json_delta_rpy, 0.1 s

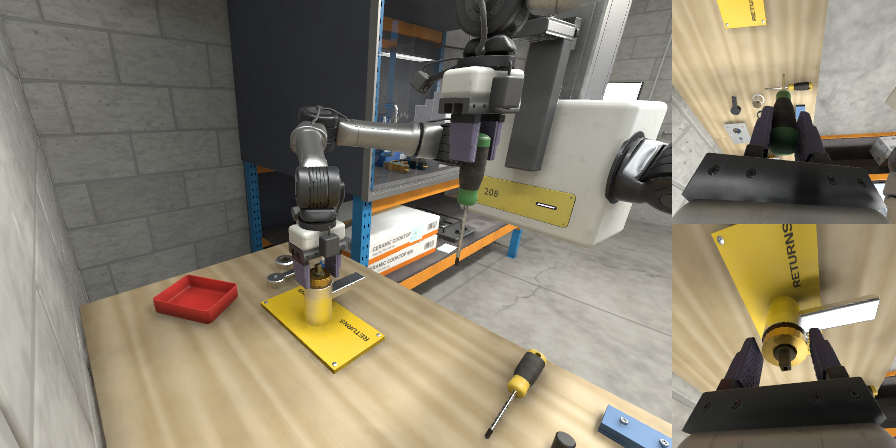R 533 -127 115, 0 0 -100, -100 -8 0, 58. L 394 69 366, -1 2 -100, -99 12 1, 28. Base. Camera 804 343 426, -52 -78 -36, -84 55 2

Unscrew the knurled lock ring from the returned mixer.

{"right": {"rotation": {"roll": 0.0, "pitch": 0.1, "yaw": -12.2}}, "left": {"grip": 0.00}}
